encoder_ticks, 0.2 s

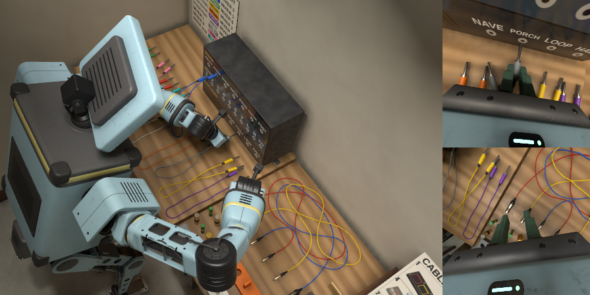R joints -23 119 31 118 101 -43 -1, 474 -306 175, 26 27 -93, 70 -71 -1, 30. L joints 85 9 -82 83 27 -80 75, 589 -7 50, 58 1 -81, 0 -100 -1, 13. Torso joints 436. Base. Camera -11 -792 1519, 32 43 -84, 84 -53 5
1790,3402,2400,3389,3201,1561,2031,30,3013,2153,1114,2997,2359,1141,2905,13,436,0,0,2048

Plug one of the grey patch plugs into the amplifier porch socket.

1790,3402,2400,3389,3201,1561,2032,30,3017,2142,1120,2975,2368,1143,2897,0,436,0,0,2048
